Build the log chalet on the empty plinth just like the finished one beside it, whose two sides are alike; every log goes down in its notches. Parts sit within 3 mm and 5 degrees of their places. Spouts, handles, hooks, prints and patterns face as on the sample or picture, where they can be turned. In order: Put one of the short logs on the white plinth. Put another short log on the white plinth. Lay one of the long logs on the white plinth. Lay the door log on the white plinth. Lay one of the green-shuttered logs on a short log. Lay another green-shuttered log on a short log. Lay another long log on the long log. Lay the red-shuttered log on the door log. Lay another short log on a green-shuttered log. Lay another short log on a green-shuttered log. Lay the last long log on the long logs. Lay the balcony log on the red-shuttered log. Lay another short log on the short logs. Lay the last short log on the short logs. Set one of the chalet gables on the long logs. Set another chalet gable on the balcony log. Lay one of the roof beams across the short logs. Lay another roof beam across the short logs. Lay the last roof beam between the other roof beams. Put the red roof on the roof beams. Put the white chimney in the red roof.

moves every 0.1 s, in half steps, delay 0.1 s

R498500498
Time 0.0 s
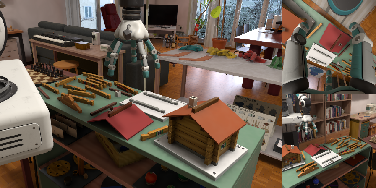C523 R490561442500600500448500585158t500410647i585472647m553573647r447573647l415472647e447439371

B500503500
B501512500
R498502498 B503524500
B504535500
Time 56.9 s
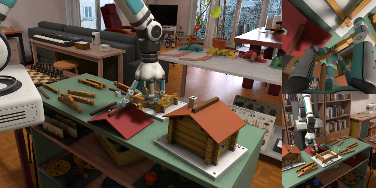C523 R507596454505600494565492424009t500487646i595469643m507510645r494510645l400467640e441464418

R476504599504488503500i496501502
R477504597504488503500
R479504598504488501500i499501500r506487492
R479504598504488501500i499501500
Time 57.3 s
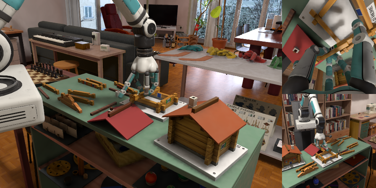C523 R502597477504600496572494430009t500487646i591470645m507510645r493510645l400467640e441468428

R478506591504488503500i498501501
R482510580504488503500
R486516560504492503500
R490518541502494500500
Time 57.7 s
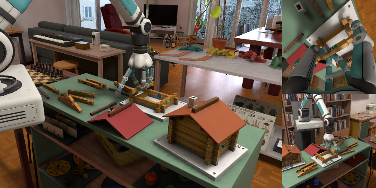C523 R498599498502600498578497437009t500487646i589471645m507510645r493510646l400467640e442475440

R494520521
R498518508m494486492
R500510502502500500500
hold
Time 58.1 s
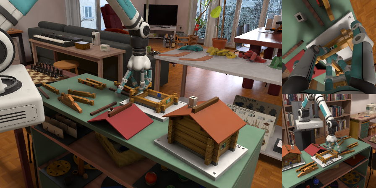C523 R497603501502600498579497438009t500487646i589471645m507510646r493510646l400467640e443477442

hold
hold
Rt500517489m495487491r505487492
hold
hold
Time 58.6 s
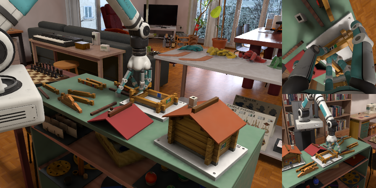C523 R497603501502600498579497438009t500487646i589471645m507510645r493510646l400467640e443477442

R501500496
hold
Rt500518488m495486492
hold
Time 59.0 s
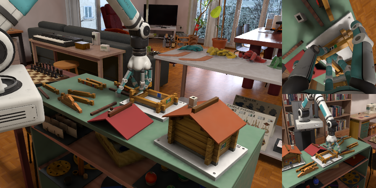C523 R497603501502600498579497438009t500487646i589471645m507510645r493510646l400467640e443477442

hold
R501504496502500502500
R501508496501500504500
R500512498
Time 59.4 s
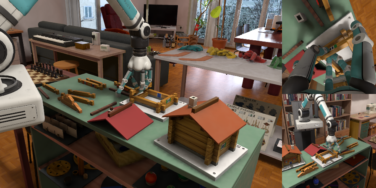C523 R497603501501600499579499438009t500487646i589471645m507510646r493510646l400467640e444478442

R500516498
R498518498
R499516496t500514491m496489493r504490494
R499510496t500505497m499496498r501496498
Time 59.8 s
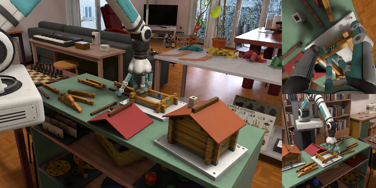C523 R497606501500600499579499438009t500487646i589471645m507510646r493510646l400467640e445479443

R501506496t500499500m500501500r500501500
hold
Rm501501500r499501500
R498502498t500500499m501501500r499501500
R498502498t500498500m502502500r498502500
Rt500493500i508497496m505506500r495506500l496499497
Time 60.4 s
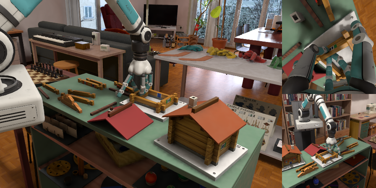C523 R497607501500600499579499438014t500484646i589471645m508512646r492512646l400467640e445480444

Rt500493500i513496492l493498495
Rt500496501i517495489
R498498498i515495489m502502501r498502501l494498495
R500486498i511496492
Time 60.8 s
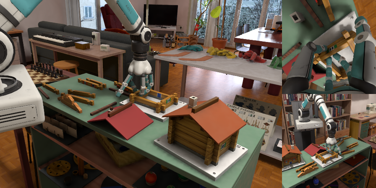C523 R497608501500600499579499438027t500478646i600468639m512517646r488517646l395466636e445480444

R503472494500502502500i507497494l496499497
R520464482500508500500i504499496l496499497
R539466467502516500500t500503500m499499500r501499500l494498494
R549478459502526500500t500503499m499499499r501498499
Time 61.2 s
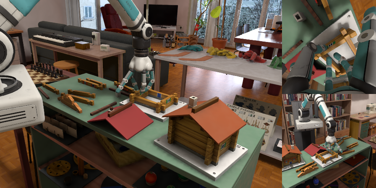C523 R500601499500600499576499435028t500478647i611464630m513518647r487518647l391465633e445477440

R551490459500534500500t500507496i498501502m496495497r504495497l498499498
R548496463500536500500t500501500i501500500m499500500r501500500l496499496
R546498462500536500500t500504499i499500501m498498499r502498499l497499497
R547498460500536500500t500506497i495501504m497496498r503496498l500500499
